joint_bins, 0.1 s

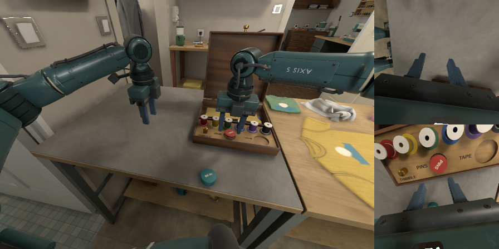R joints 108 17 -103 81 -71 85 61, 501 -46 93, 0 1 -100, 0 -100 -1, 49. L joints 93 45 -77 94 93 -106 -41, 485 229 115, 0 1 -100, 100 -1 0, 49. Torso joints 253. Base. Head 12 38. Camera 114 18 394, 77 16 -61, 21 -98 0

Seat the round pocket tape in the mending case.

130 128 128 136 130 127 135 123 128 128 128 128 128 128 128 113 128 128 128 128 128 128
